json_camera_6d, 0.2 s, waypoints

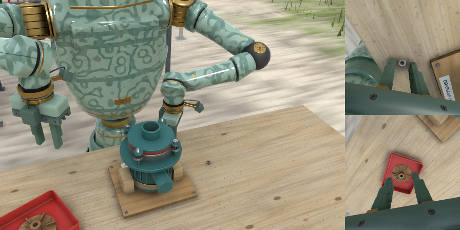R -286 59 723, -4 81 59, 96 19 -19, 36. L -1 79 1086, -3 82 58, -26 55 -79, 26. Base. Camera 720, 4 -81 -58
{"right": {"position": [-0.286, 0.059, 0.723], "rotation": [0.259, -0.557, 0.789, 0.965, 0.186, -0.186], "gripper": 0.036}, "left": {"position": [-0.001, 0.079, 1.086], "rotation": [0.966, 0.175, -0.191, -0.257, 0.551, -0.794], "gripper": 0.026}, "base": [0.000, 0.000, 0.000]}

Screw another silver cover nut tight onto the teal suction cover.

{"right": {"position": [-0.286, 0.059, 0.723], "rotation": [0.259, -0.557, 0.789, 0.965, 0.185, -0.187], "gripper": 0.036}, "left": {"position": [-0.002, 0.087, 1.092], "rotation": [0.966, 0.175, -0.192, -0.258, 0.549, -0.795], "gripper": 0.026}, "base": [0.000, 0.000, 0.000]}
